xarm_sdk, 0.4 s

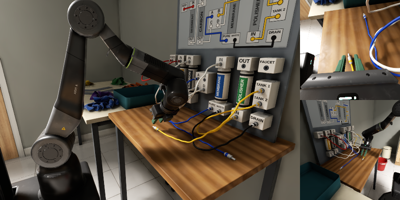R 480 -11 853, 4 67 -74, 100 -6 0, 26. Base. Camera 90 -628 1171, 47 83 -29, 87 -50 -1
arm.set_servo_cartesian([480.3, -11.3, 853.3, 179.8, -42.1, 86.6])
arm.set_gripper_position(204)
base.move(0.0, 0.0, 0.0)

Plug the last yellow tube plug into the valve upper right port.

arm.set_servo_cartesian([479.9, -10.9, 817.8, 180.1, -44.3, 88.6])
